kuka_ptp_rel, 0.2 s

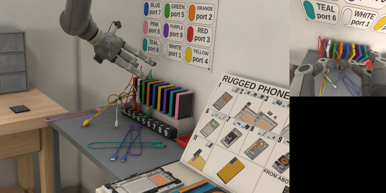R joints 49 58 54 120 54 -64 43, 712 -100 226, 74 -27 -62, -28 -96 8, 4, tips 0 -15 158, 30 95 176, 0 12 160, -30 94 176. Torso joints 916. Base. Camera -263 -810 473, 80 53 -29, 56 -83 4

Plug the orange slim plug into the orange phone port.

PTP_REL {A1 -1.77, A2 3.01, A3 -0.65, A4 -5.83, A5 -2.88, A6 -1.77, A7 1.90}
GRIP(0.0)
SET_torso({t1 -1.2})
